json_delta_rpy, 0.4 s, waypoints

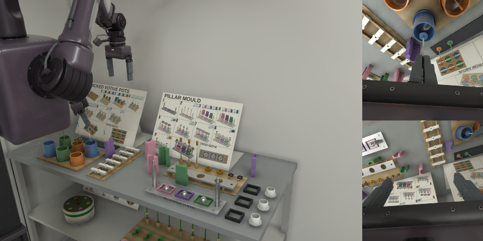R 472 85 421, 0 0 -100, 0 100 0, 110. L 417 295 175, 26 -17 -95, 55 83 0, 2. Base. Camera -325 -970 729, 69 63 -37, 67 -75 -3

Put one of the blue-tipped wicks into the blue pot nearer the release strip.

{"right": {"position": {"x": -0.2, "y": -0.2, "z": 0.2}}, "left": {"position": {"x": -1.2, "y": -0.2, "z": -19.1}, "rotation": {"roll": 0.1, "pitch": 0.0, "yaw": 0.0}, "grip": 0.00}, "base": {"forward": 0.1, "left": -0.1, "turn_left": 0.0}}
